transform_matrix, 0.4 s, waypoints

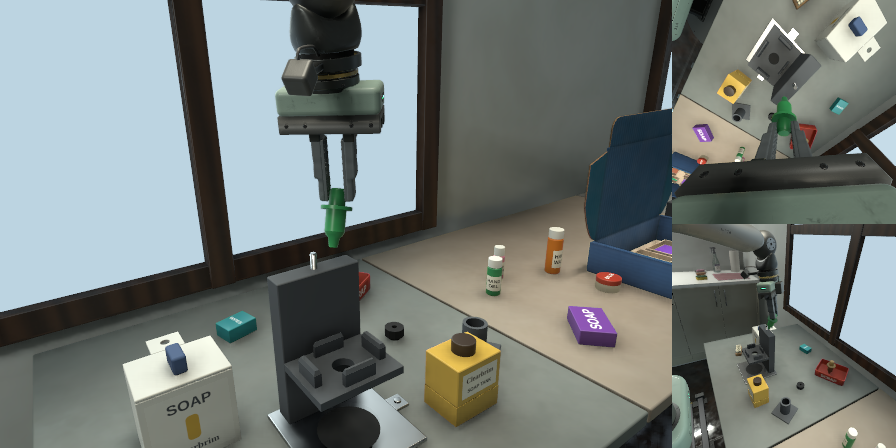R 485 68 282, 12 -11 -99, 69 72 0, 19. Camera 38 348 413, 81 -50 -31, -54 -84 -4
matrix: -0.711 0.694 0.116 0.485 0.686 0.720 -0.106 0.068 -0.157 0.004 -0.988 0.282; gripper: 0.019

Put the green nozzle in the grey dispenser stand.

matrix: -0.822 0.443 0.357 0.419 0.409 0.896 -0.170 0.105 -0.395 0.006 -0.919 0.252; gripper: 0.010
